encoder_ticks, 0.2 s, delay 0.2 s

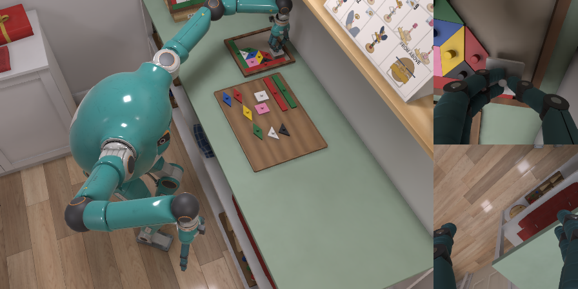R joints 37 124 8 92 -56 103 106, 407 -452 247, 0 0 -100, 0 100 0, 126, tips 0 -75 146, 12 74 147, -12 74 147. L joints 104 100 -84 61 -73 88 29, 482 634 61, 0 0 -100, 72 69 0, 2, tips 0 10 145, 12 -10 146, -12 -9 147. Torso joints 374. Base. Camera 620 -884 1443, -16 54 -82, 96 26 -1
2466,3463,2135,3089,1407,3226,3252,126,0,-75,146,12,74,147,-12,74,147,3232,3181,1091,2743,1213,3047,2376,2,0,10,145,12,-10,146,-12,-9,147,374,0,0,2048

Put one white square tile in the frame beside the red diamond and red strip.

2465,3463,2135,3089,1407,3225,3252,126,0,-75,146,12,74,147,-12,74,147,3220,3181,1089,2748,1220,3029,2382,0,0,9,145,12,-9,146,-12,-8,146,374,0,0,2048
